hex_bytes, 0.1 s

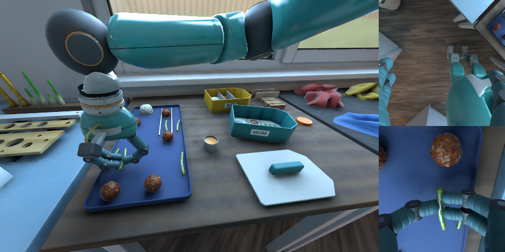R -158 244 190, -11 99 -1, -98 -11 -18, 3, tips 0 -12 129, 12 8 130, -12 9 130. L -303 -159 -126, 0 100 0, 70 0 72, 126, tips 0 75 145, 12 -74 147, -12 -74 147. Base. Head -46 36. Camera 265, 0 58 81, 100 0 0

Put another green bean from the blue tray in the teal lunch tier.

7F88047ED800800800FEF800800800800800800800800800800800800800800800000800800800800800800800800800800800800800800
